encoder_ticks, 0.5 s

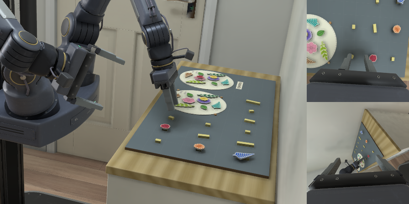R joints -32 -16 -72 114 40 62 159, 371 -344 247, 66 63 -42, -30 -29 -91, 110. L joints -42 39 -12 107 -36 34 59, 461 8 73, 33 0 -95, -1 -100 -1, 39. Torso joints 454. Base. Camera 724 -1320 653, -22 89 -39, 96 27 8
1687,1862,1227,3350,2505,2753,3856,110,1571,2493,1909,3263,1639,2434,2720,39,454,0,0,2048

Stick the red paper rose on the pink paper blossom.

1687,1862,1228,3350,2505,2752,3855,110,1593,2550,1995,3221,1629,2417,2607,39,454,0,0,2048
